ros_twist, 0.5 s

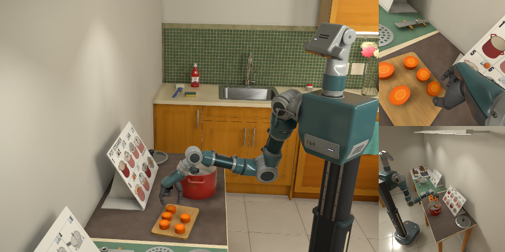R 385 -477 60, 4 10 -99, 87 -50 -2, 32, tips 15 14 125, 15 79 125, 7 44 74, -10 40 66, -22 39 59. Base. Camera 1199 650 912, -59 -73 -34, -78 62 2

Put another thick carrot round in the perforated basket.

twist: {linear: {x: 0.000, y: 0.000, z: -0.046}, angular: {x: 0.00, y: 0.01, z: 0.00}}
gripper: {position: 0.032}
thumb: {thumb_x: 0.000, thumb_y: 0.000, thumb_z: 0.000}
index: {index_x: 0.000, index_y: 0.000, index_z: 0.000}
middle: {middle_x: 0.000, middle_y: 0.000, middle_z: 0.000}
ring: {ring_x: 0.000, ring_y: 0.000, ring_z: 0.000}
little: {little_x: 0.000, little_y: 0.000, little_z: 0.000}
cmd_vel: {linear: {x: 0.000, y: 0.000}, angular: {z: 0.000}}
